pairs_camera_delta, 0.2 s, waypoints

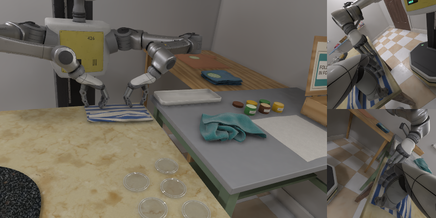R -296 -22 1038, -12 89 43, 93 -5 36, 38, tips 14 24 134, 25 78 135, 7 77 135, -11 78 131. L -125 -31 1104, -13 89 44, 93 -4 36, 37, tips 14 -24 134, 25 -77 135, 7 -78 135, -11 -78 131. Base. Camera 1245, 13 -89 -44

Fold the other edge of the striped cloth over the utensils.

R: position x=+1 y=+2 z=+1 rotation rx=+0.1 ry=+0.0 rz=+0.1 grip=-9 thumb thumb_x=+1 thumb_y=+5 thumb_z=+0 index index_x=+0 index_y=-4 index_z=+0 middle middle_x=+0 middle_y=-5 middle_z=+0 ring ring_x=+0 ring_y=-5 ring_z=+0 | L: position x=-2 y=+2 z=+1 rotation rx=+0.1 ry=+0.1 rz=-0.1 grip=-8 thumb thumb_x=+1 thumb_y=-4 thumb_z=+0 index index_x=+0 index_y=+5 index_z=+0 middle middle_x=+0 middle_y=+5 middle_z=+0 ring ring_x=+0 ring_y=+5 ring_z=+0 | base forward=+0 left=+0 turn_left=+0.0
